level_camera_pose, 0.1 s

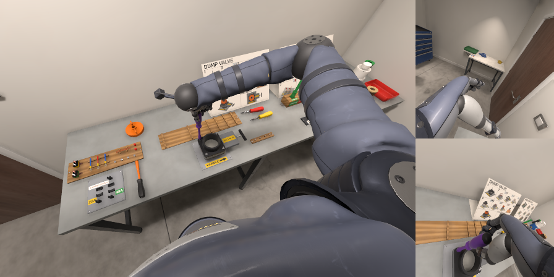R -35 490 428, 2 100 1, 27 -1 96, 20, tips 15 27 124, 24 65 126, 6 59 124, -10 43 56, -22 42 51. L -506 148 99, -65 54 53, 63 0 78, 96, tips 15 12 123, 21 -106 124, 4 -106 125, -13 -107 122, -28 -104 102. Base. Head -22 57. Camera 1612, 0 84 54, 100 0 0
R491623357502600501527499596020t500500500i500500500m500500500r500500500l500500500 L374537275435554553563500578096t500500500i500500500m500500500r500500500l500500500 B500500500 E500500

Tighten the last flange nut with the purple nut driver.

R491623358501600502480499598005t503522493i497484495m500493497l501499500 L373537275435554553563500578096 E501499
